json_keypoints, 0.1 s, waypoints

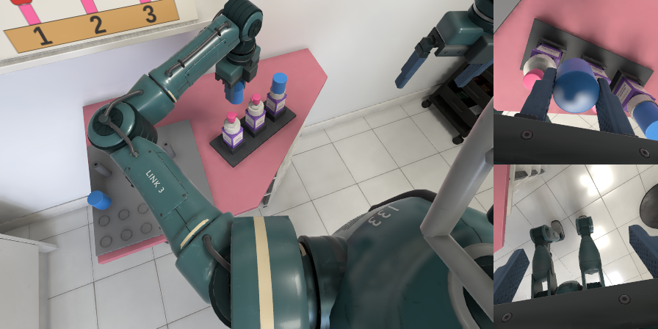R 392 -140 357, 0 0 -100, 0 -100 0, 110. L 516 243 206, 8 9 -99, 77 -63 0, 42. Base. Camera 54 235 705, 44 -2 -90, -4 -100 1
{"right": {"points": [392.2, -139.7, 477.2, 392.3, -74.7, 357.2, 392.3, -204.7, 357.2]}, "left": {"points": [507.1, 231.7, 324.8, 540.5, 223.1, 205.8, 492.5, 262.4, 205.6]}, "base": [0.0, 0.0, 0.000]}

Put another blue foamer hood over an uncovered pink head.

{"right": {"points": [392.3, -139.7, 477.1, 392.3, -74.7, 357.2, 392.3, -204.7, 357.1]}, "left": {"points": [517.8, 176.6, 332.0, 547.3, 170.9, 212.9, 506.4, 203.4, 212.7]}, "base": [0.1, -0.1, 0.000]}
